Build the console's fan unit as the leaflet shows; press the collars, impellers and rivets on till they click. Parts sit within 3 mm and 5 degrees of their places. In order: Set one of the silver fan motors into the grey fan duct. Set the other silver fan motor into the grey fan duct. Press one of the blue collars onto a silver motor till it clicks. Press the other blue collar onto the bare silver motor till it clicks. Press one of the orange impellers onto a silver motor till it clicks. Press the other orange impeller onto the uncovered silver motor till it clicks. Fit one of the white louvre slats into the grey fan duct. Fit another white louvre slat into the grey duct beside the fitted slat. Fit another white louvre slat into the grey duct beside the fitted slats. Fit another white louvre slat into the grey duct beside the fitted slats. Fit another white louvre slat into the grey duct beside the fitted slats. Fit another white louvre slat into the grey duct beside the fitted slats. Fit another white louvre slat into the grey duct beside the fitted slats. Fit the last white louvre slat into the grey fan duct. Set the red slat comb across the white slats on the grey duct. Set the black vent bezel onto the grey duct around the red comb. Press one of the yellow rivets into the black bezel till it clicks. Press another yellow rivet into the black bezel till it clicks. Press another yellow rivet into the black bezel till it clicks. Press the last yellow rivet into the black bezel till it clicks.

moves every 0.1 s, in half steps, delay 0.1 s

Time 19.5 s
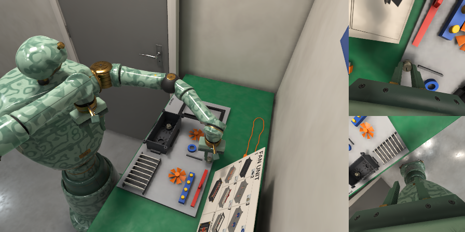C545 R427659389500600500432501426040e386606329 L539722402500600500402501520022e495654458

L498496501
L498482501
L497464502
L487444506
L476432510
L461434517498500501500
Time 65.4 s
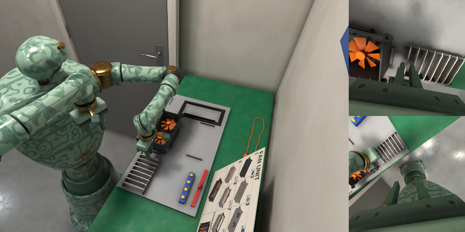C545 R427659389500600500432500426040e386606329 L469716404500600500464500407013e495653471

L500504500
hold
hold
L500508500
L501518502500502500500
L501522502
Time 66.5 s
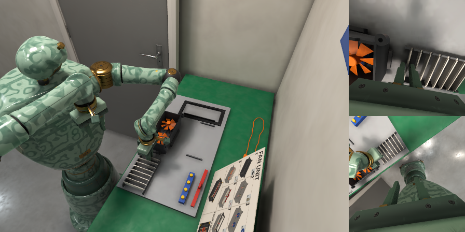C545 R427659389500600500432501426040e386606329 L469722404500600500463500407013e495656471

hold
L500498500500500500487
hold
hold
hold
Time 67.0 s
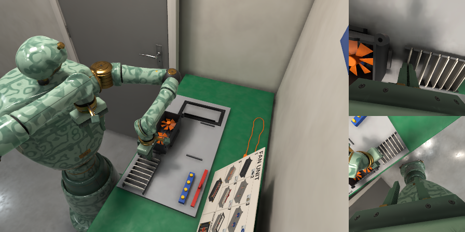C545 R427659389500600500432501426040e386606329 L469722404500600500463500407002e495656471

L498498501
L498484501
L500466500
L502446503
L502432508
L509430523501500502500
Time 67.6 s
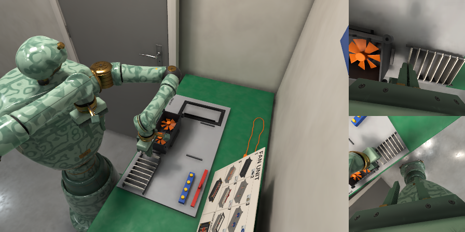C545 R427659389500600500432501426040e386606329 L469714405500600499463500407002e495653472

L515438540
L523452561502500503500
L529468578502500503500
L537482590502500503500
L538494596503500505500
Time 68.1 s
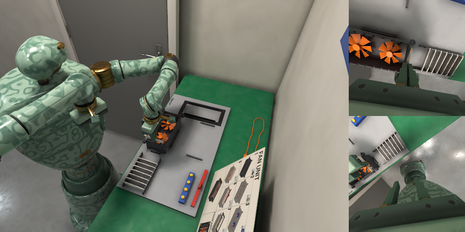C545 R427659389500600500432501426040e386606329 L475701419498600500463499407002e493646486

L539498598503500505500
L538500596502498503500
L538500596502500503500
L538502596505500504500
L536504593
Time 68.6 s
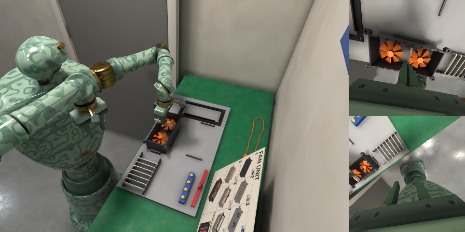C545 R427659389500600500432501426040e386606329 L485701443494600501463498407002e481647512

L532504583504500502500
L526508566
L519512547
L511516526
L505516511
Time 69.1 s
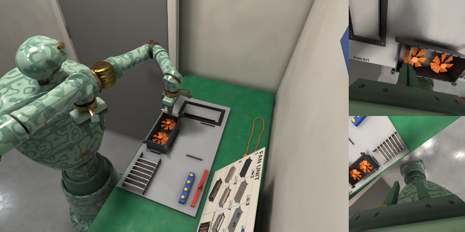C545 R427659389500600500432501426040e386606329 L492703460492600503463499407002e470649525

L501510502
hold
hold
L498508501
L498516501
L500516500
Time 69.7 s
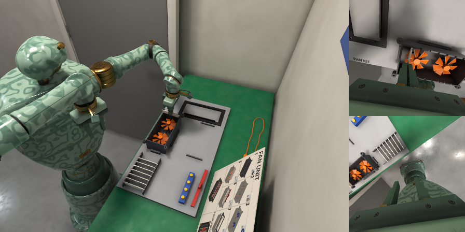C545 R427659389500600500432501426040e386606329 L492706461492600503463500407002e469649526

L503510498
L503508498498500497500
L500510500496500490500
L498514504495500489500
L495514503495500489500
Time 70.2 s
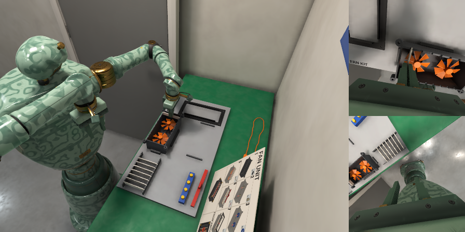C545 R427659389500600500432501426040e386606329 L493709460495600502463500407002e468650526

hold
L498502501
hold
hold
L500500500500500500511
hold
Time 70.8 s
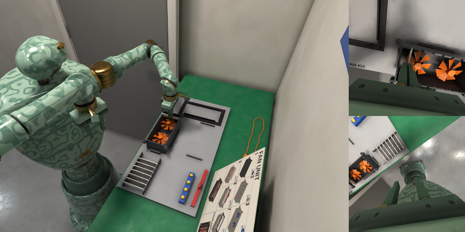C545 R427659389500600500432501426040e386606329 L492711461500600499463499407005e466650528

hold
hold
L498490501
L498476501
L496464493
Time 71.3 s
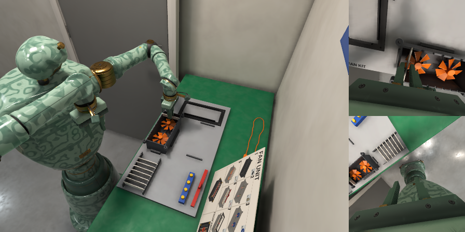C545 R427659389500600500432501426040e386606329 L492710461500600499463499407013e466650528

L492460484
L485466460
L474476434
L464488412
L461496402e571486424
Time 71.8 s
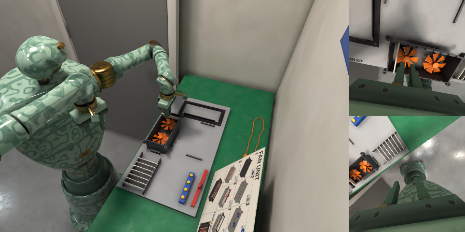C545 R427659389500600500432500426040e386606329 L488702451500600500463500407013e471649523

L460498400
L460498400
L457502400
L459504399
L460508400
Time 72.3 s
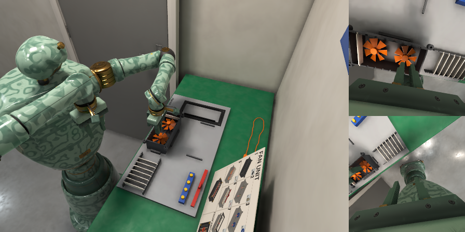C545 R427659389500600500432500426040e386606329 L477702423500600501463501407013e491646494

L459516403
L462524411
L466534422e512514413
L475544440
L485550460
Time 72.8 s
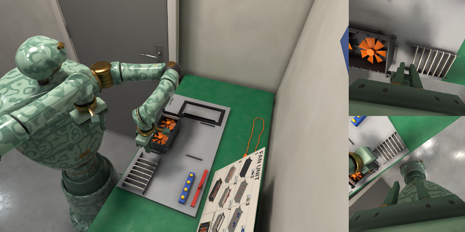C545 R427659389500600500432500426040e386606329 L469708403500600501463501407013e495648472

L492548479
L496536490
L499520498
L498508501
hold
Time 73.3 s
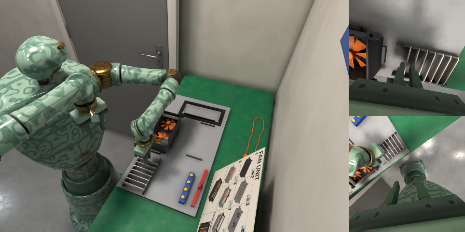C545 R427659389500600500432501426040e386606329 L467717399500600500463500407013e495653465

hold
L500508500
L501518502
L501522502
L500520500
L498514501
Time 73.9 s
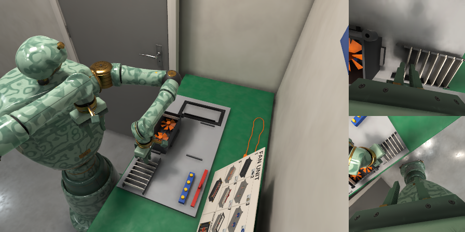C545 R427659389500600500432501426040e386606329 L467720399500600500463500407013e495655465

L498506501
hold
hold
L500500500500500500487
hold
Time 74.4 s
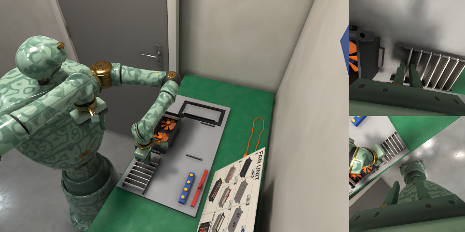C545 R427659389500600500432501426040e386606329 L467722399500600500463500407013e495656465

hold
hold
L500490500
L500476500
L498454501
L498432501
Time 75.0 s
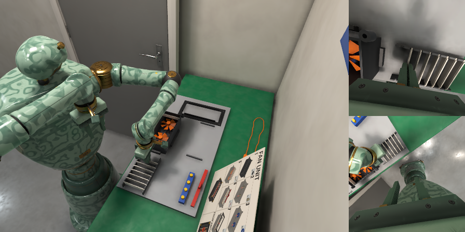C545 R427659389500600500432501426040e386606329 L467720399500600500463500407002e495655465

L502422508
L509426523
L518444545
L529466569500500504500
L535484587
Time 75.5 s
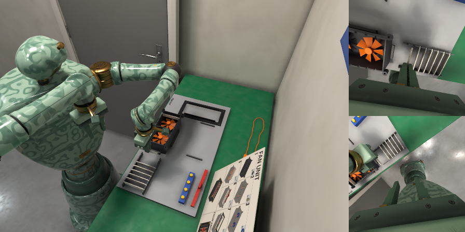C545 R427659389500600500432501426040e386606329 L469703404500600500463500407002e495646471

L538494596503500505500
L537498599
L537500599503500505500
L539500598
L540500600503500505500
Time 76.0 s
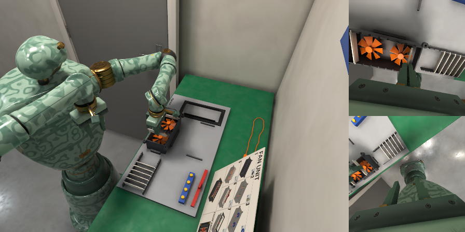C545 R427659389500600500432501426040e386606329 L479701427496600500463499407002e488646499

L537502595505500504500
L534504589
L530506575503500501500
L524510558
L516514537503500501500
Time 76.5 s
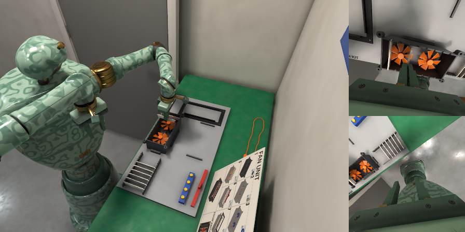C545 R427659389500600500432501426040e386606329 L488702450492600502463499407002e475648520

L506516517
L503514505
hold
hold
hold
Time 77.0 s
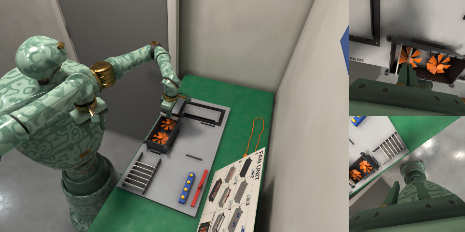C545 R427659389500600500432501426040e386606329 L490705455492600503463500407002e472649522

L497506499
L498514501
L501514502
L504510500
L503510498498500497500
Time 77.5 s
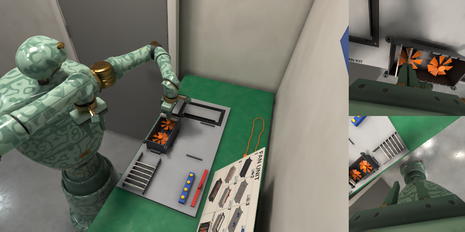C545 R427659389500600500432501426040e386606329 L490708455492600503463500407002e472649522

L500512500496500490500
L498514501495500489500
L497514502495500489500
hold
L496502500
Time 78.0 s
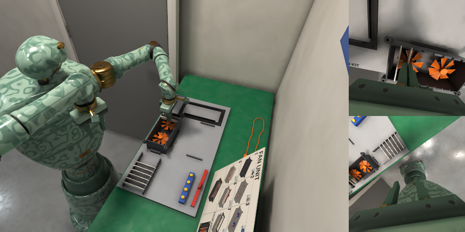C545 R427659389500600500432501426040e386606329 L490711455499600500463499407002e471650524

hold
hold
L500500500500500500511
hold
hold
L498498501
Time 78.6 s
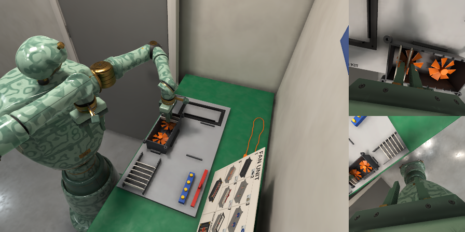C545 R427659389500600500432501426040e386606329 L490711455500600500463499407013e470650524

L498496501
L498482501
L499468498
L495460489
L489462474
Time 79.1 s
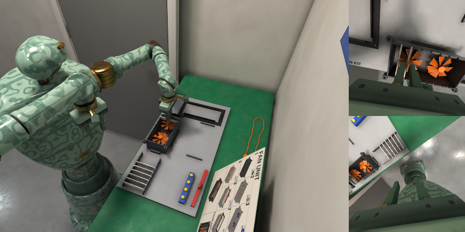C545 R427659389500600500432501426040e386606329 L490707455500600500463500407013e470649525

L479472447
L469484423
L462492408e564486421
L461496402e563482412
L460498400e559482401
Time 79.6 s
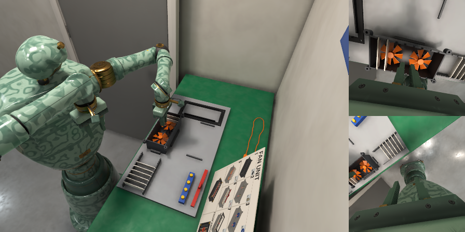C545 R427659389500600500432500426040e386606329 L483702438500600500463500407013e481647513

L457500400
L457502400
L458506401
L460512400
L460520405
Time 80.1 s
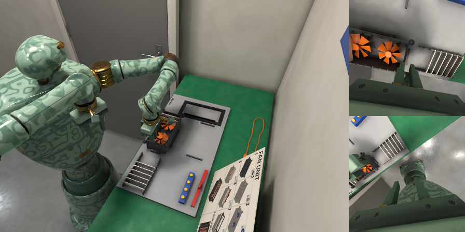C545 R427659389500600500432500426040e386606329 L473703413500600501463501407013e493645485

L465530416
L471538431
L480548452
L488550470
L494542487
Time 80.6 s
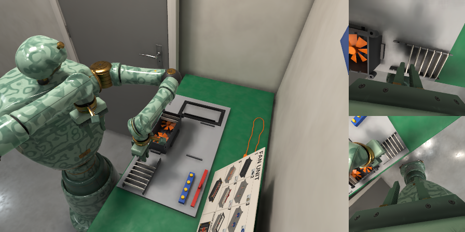C545 R427659389500600500432500426040e386606329 L465713395500600501463501407013e495652460

L498528497497500499500
L500514500
L500504500
hold
hold
L500508500
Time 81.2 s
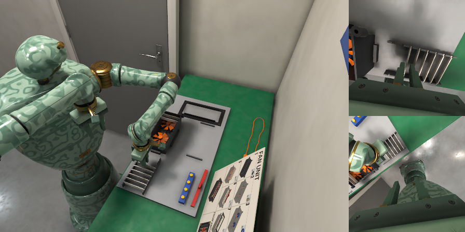C545 R427659389500600500432501426040e386606329 L465717394500600500463500407013e495654459

L501518502e501504502
L499522503e500504496
L500518500e500508500
L499510498e499506498
L500504500
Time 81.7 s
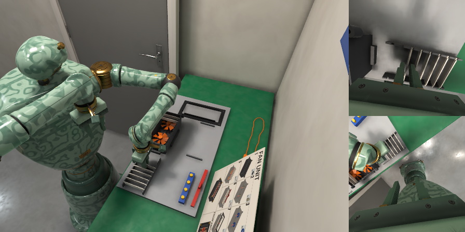C545 R427659389500600500432501426040e386606329 L465721394500600500463500407013e495656459

L498502501
hold
hold
L498498501500500500487
hold
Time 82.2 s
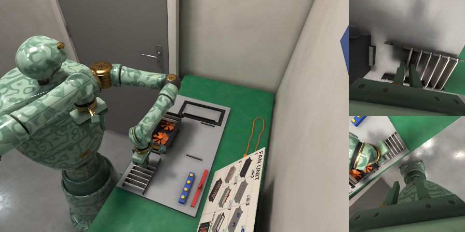C545 R427659389500600500432501426040e386606329 L465722394500600500463500407013e494656459

hold
hold
L500496500
L500484500
L500466500
L500442500
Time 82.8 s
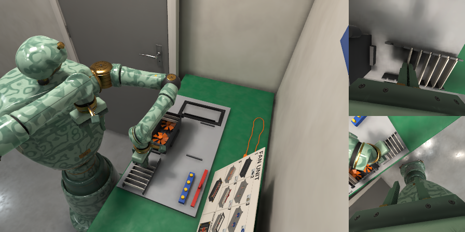C545 R427659389500600500432501426040e386606329 L465721394500600500463500407002e495655459

L499426503
L505424516
L513434532501500502500
L523456556
L532474579502500503500
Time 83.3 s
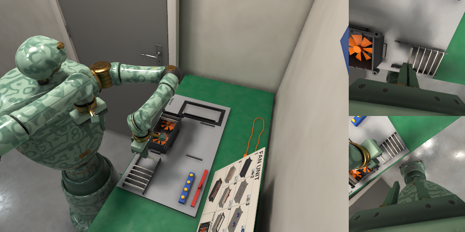C545 R427659389500600500432501426040e386606329 L466704397500600499463499407002e495646464

L536490593503500505500
L536496597503500505500
L537500599503500505500
L540500600
L539500598502500503500
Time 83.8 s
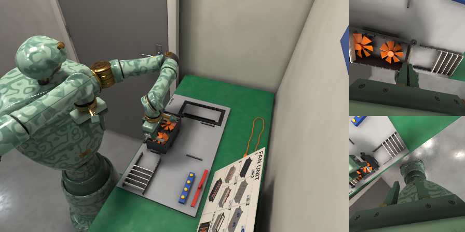C545 R427659389500600500432501426040e386606329 L476701420496600500463499407002e492645490

L539502598503500505500
L536504593505500504500
L532504583504500502500
L526508566
L520512548
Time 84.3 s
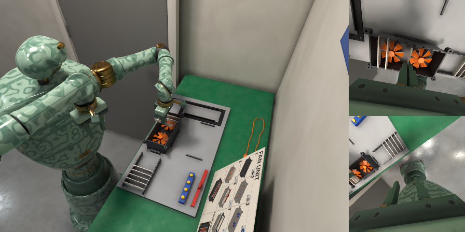C545 R427659389500600500432501426040e386606329 L485701443492600502463499407002e480647514

L512516528
L505516511
L498512501
hold
hold
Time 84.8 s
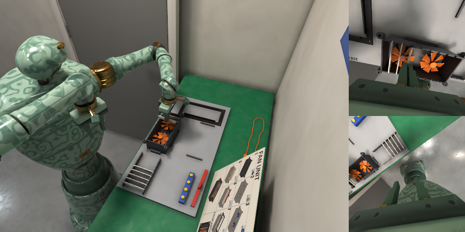C545 R427659389500600500432501426040e386606329 L488705450492600502463499407002e476648519

L500498500
L500500500
L500506500
L501512502
L503512501
L504510500
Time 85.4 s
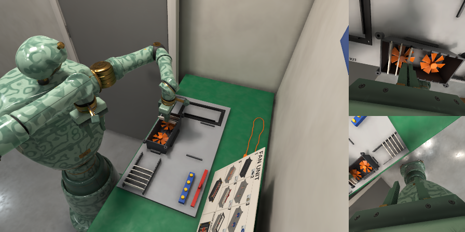C545 R427659389500600500432501426040e386606329 L488707450492600502463499407002e476649519

L502510499500500496500
L500512500498500492500
L498514501495500489500
L497514502495500489500
hold
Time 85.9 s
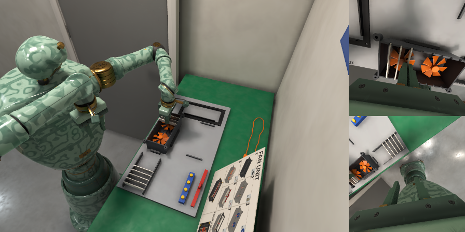C545 R427659389500600500432501426040e386606329 L489710450497600501463500407002e475649520

hold
hold
L500500500500500500511
hold
hold
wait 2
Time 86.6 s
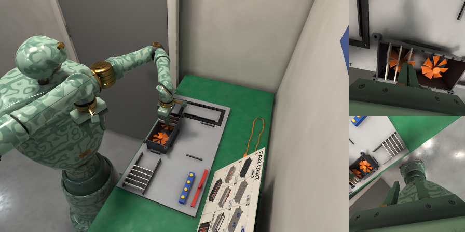C545 R427659389500600500432501426040e386606329 L488711450500600500463499407002e474649520

hold
L498490501
L497476499
L496464493
L492460484
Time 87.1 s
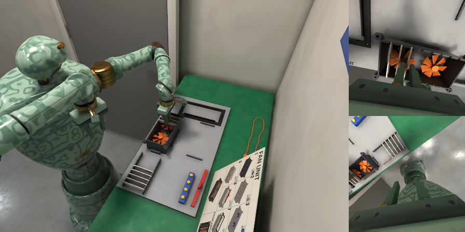C545 R427659389500600500432501426040e386606329 L488708450500600500463500407013e474649521

L484466463
L475476436
L465488413e558482422
L461496402
L460498400
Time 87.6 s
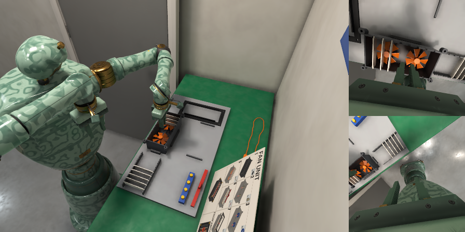C545 R427659389500600500432500426040e386606329 L482702435500600500463500407013e483647510

L458500401
L458502401
L457504400
L458508401e521500389
L459516403e512504394
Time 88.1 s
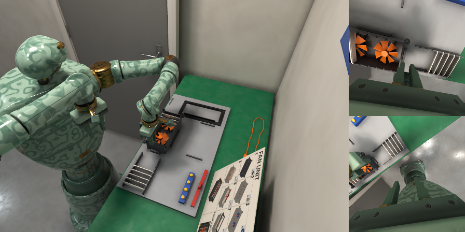C545 R427659389500600500432500426040e386606329 L472702410500600501463501407013e494645481

L463526413
L467536424
L474542443
L483550461
L492548479
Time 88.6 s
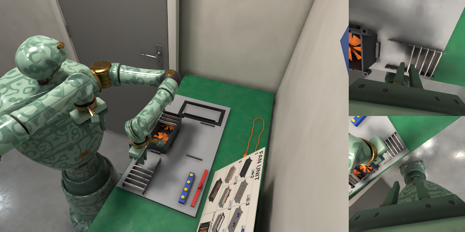C545 R427659389500600500432500426040e386606329 L464710391500600501463501407013e495649457

L498536492497500499500
L499520498
hold
hold
hold
